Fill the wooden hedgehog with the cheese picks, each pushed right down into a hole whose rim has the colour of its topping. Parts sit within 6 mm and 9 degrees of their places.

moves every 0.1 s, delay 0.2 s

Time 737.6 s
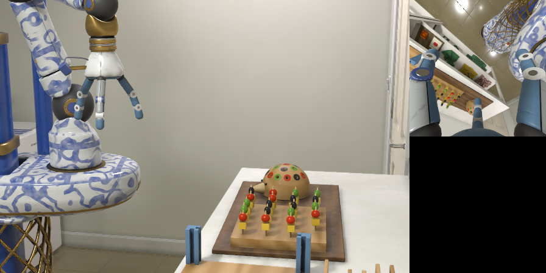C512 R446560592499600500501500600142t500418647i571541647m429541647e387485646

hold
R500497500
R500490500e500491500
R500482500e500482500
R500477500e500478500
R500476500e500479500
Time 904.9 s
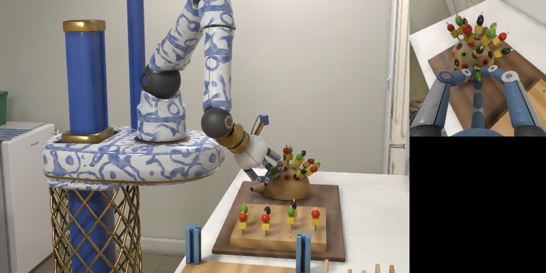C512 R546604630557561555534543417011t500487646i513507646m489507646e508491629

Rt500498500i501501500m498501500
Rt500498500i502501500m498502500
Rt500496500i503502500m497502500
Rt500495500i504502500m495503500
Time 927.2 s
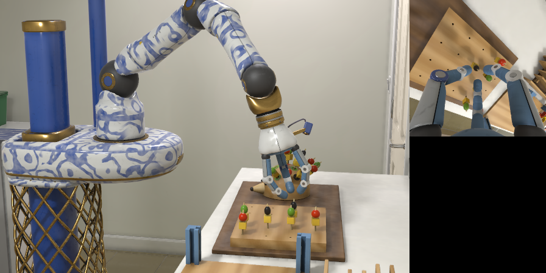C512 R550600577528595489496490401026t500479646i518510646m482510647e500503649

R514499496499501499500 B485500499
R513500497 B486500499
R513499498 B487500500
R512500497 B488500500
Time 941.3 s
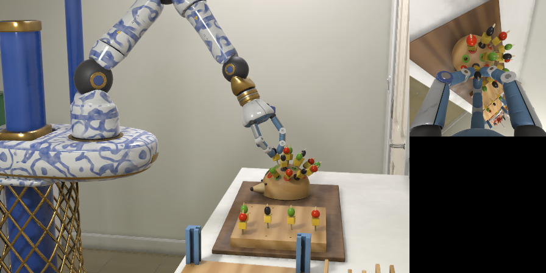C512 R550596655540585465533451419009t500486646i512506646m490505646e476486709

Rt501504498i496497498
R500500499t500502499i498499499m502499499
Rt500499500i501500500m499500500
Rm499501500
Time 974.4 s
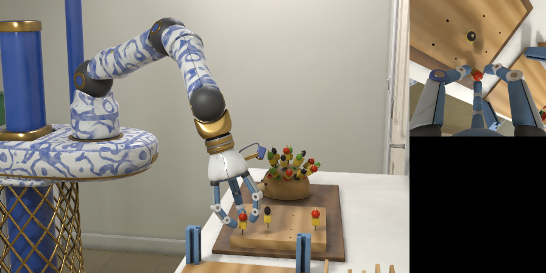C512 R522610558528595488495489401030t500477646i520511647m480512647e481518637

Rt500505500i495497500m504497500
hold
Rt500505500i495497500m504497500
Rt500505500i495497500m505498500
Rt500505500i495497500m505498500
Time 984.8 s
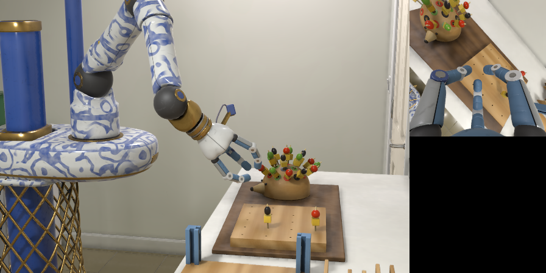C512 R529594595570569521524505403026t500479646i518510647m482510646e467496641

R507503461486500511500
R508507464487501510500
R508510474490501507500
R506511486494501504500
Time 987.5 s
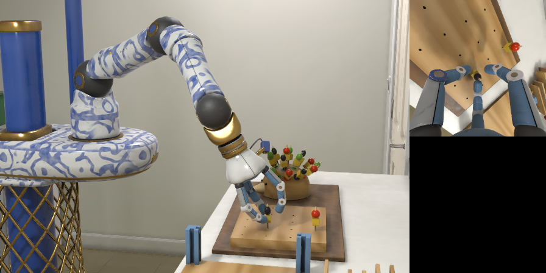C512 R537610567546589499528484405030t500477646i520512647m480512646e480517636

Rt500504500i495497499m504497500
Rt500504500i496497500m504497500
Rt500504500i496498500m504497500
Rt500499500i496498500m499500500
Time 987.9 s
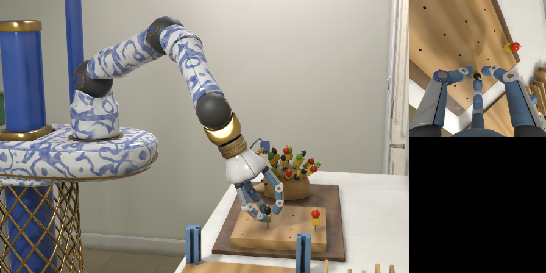C512 R537610568546589499528484405018t500482646i514508646m485509647e480517636

Ri498499500m499500499
Rt500504498i496498498m506496497
R500499500t500507498i494497496m509495496
R500495500t500505499i496498498m506496498
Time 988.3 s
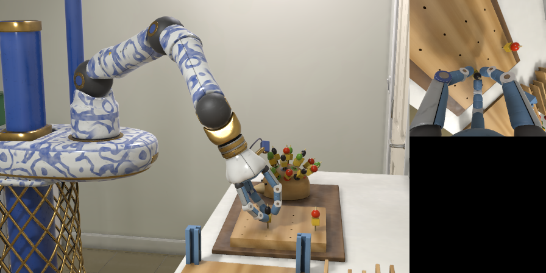C512 R537610567546589499528484405015t500482647i511506647m485509647e480517636

R500489500i497498498
R500483501
R500479501
R500483500t500504498
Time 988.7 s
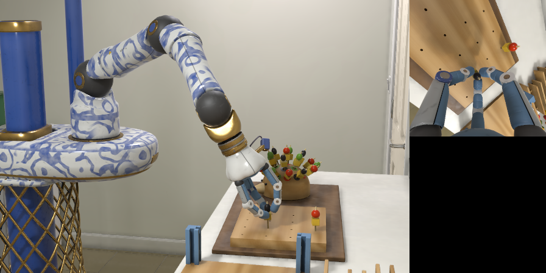C512 R537607567546589499528484405013t500484647i510506646m487508647e479515637

R500489499
R500495500
R500498500
Ri497499499m506496497
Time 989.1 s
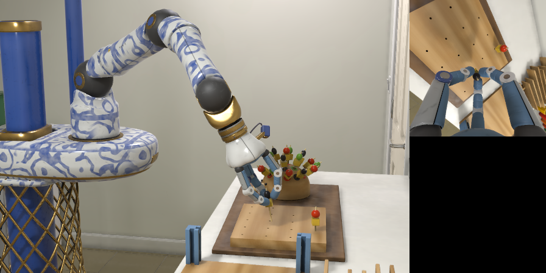C512 R537600568546589499528484405012t500484647i510505645m487508647e479513638

hold
Rt500505498m506495497
R499496501
R499491502500500499500i496499498
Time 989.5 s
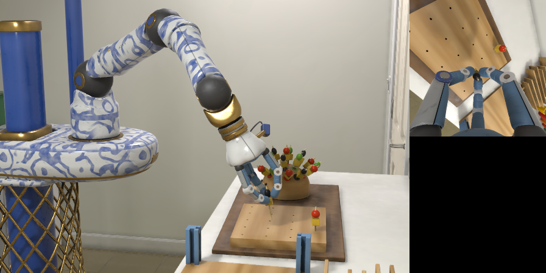C512 R537600567546589499528484405012t500484646i510505646m487508647e479513638

R497489503501499498500
R495488506502499497500m506494497
R488487514505499496500e493484505
R482486524508498494500
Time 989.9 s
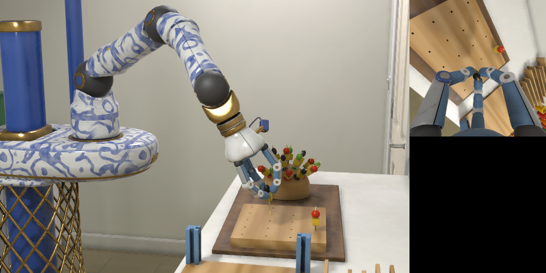C512 R536596569548588500528484405012t500484646i510505646m487508647e477509639

R477488534511497491500m506494496
R474491540512497488500i497499499m506494496
R476494544512498486500t500505497
R479496546511500484500
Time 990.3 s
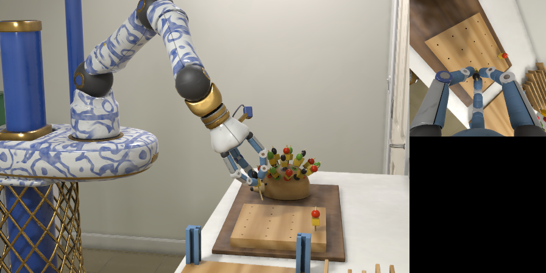C512 R529592578556582510529491405011t500484646i509505645m488508647e472501641

R482498547509502483500
R485500548506504483500
R489502550504506483500e487488506
R493503553502507484500e493492506
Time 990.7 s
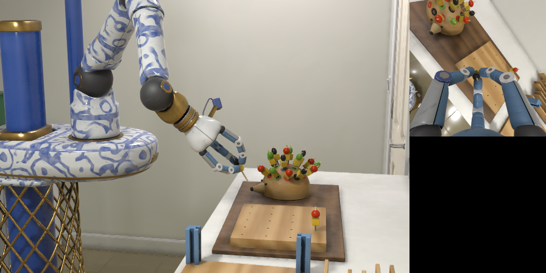C512 R521589598574564520527498404011t500484646i509505645m488508646e461491642

R498504555499507486500e499494507
R502505554496507489500
R507507552492504492500
R512508550490501495500
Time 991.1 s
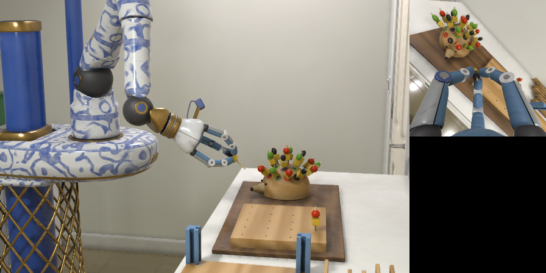C512 R518590620589544511515494401011t500484646i509505645m488508646e457486645

R517510543489498497500
R520511535489495498500
R519511523491495498500
R515510511494497499500
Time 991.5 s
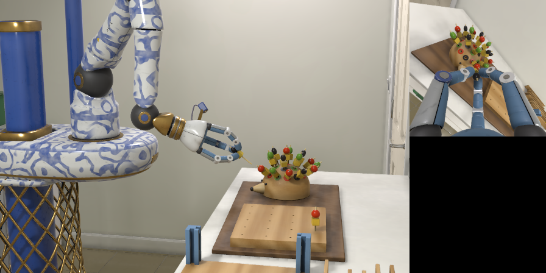C512 R525594643593537503512477404011t500484646i509505645m488508646e468489651

R511508503497499500500
R508506500
R506504499i498499499m506493496
R503502500
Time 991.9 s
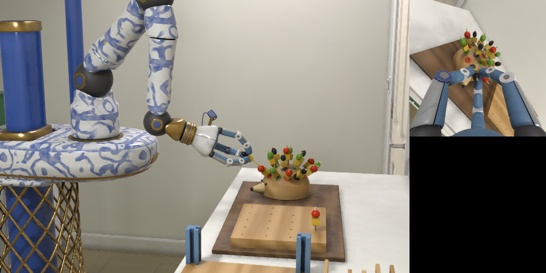C512 R531598648593536503515469406011t500484646i509505645m488508646e473493652

R501501500
hold
hold
hold
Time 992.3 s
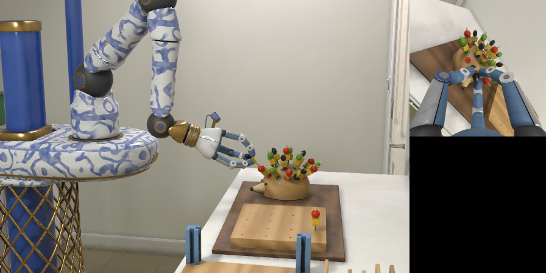C512 R533599648593536503515469406011t500484646i509505645m488507646e474494651

R501500500500500501500
R503501499501499502500
R504503499501498503500
R503503499501499502500
R503503500
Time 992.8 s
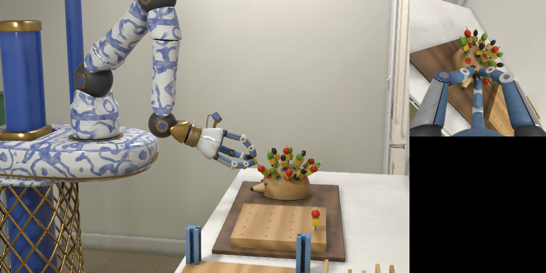C512 R534600647592539505518470406011t500484646i509505645m488507646e474493652

R504503500
R504503500
R504503500
R504503500
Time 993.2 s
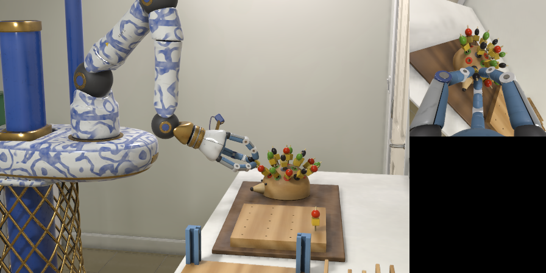C512 R535601647592539505518471406011t500484646i509505645m488507646e474494652

R504503499
R504503499
R504503500
R505504500
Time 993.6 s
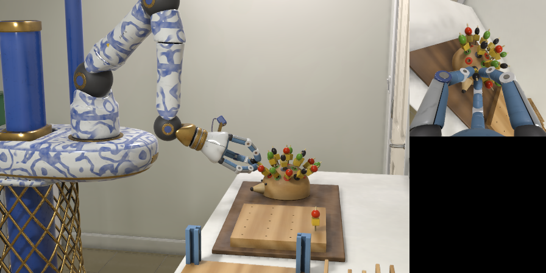C512 R537602647592539505518471406011t500484646i509505645m488507646e476496651

R505504500
R504503500
hold
R502501500
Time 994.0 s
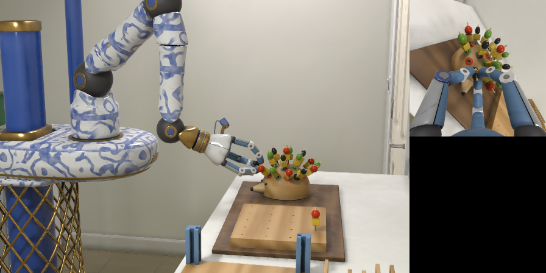C512 R538604647592539505518471406011t500484646i509505645m488507646e477497651

hold
hold
hold
hold
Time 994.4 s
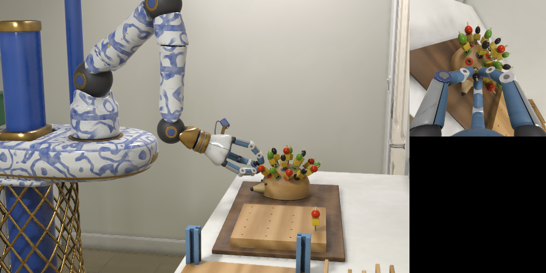C512 R538604647592539505518471406010t500484646i509505645m488507646e477497651

hold
hold
hold
hold
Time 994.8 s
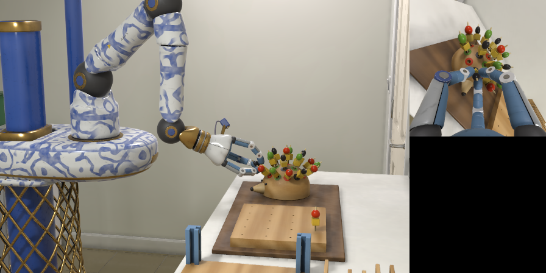C512 R538604647592539505518471406010t500484646i509505645m488507646e477497651

hold
hold
hold
hold
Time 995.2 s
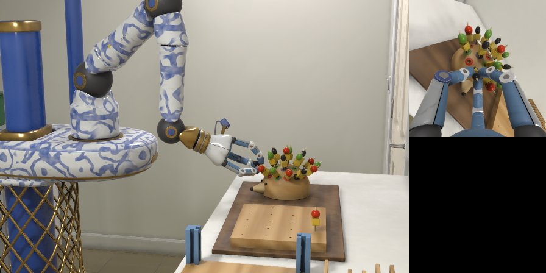C512 R538604647592539505518471406010t500484646i509505645m488507646e477497651

hold
hold
hold
hold
